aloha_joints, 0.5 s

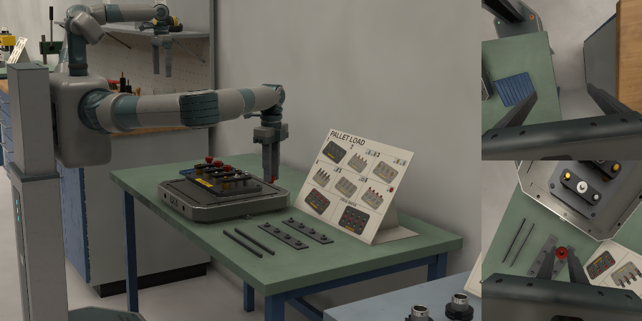R joints 120 74 -118 106 -82 88 -84, 517 -500 157, 0 0 -100, 91 41 0, 29. L joints -22 132 29 89 128 -91 18, 540 467 394, 0 0 -100, 0 100 0, 128. Torso joints 625. Base. Camera -513 -2217 703, 46 86 -24, 88 -47 0
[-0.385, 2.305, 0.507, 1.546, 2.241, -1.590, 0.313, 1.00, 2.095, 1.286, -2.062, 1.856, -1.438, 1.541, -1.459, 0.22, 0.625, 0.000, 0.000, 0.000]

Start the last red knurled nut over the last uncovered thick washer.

[-0.385, 2.305, 0.507, 1.546, 2.241, -1.591, 0.312, 1.00, 2.115, 1.191, -2.000, 2.087, -1.359, 1.542, -1.580, 0.00, 0.625, 0.000, 0.000, 0.000]
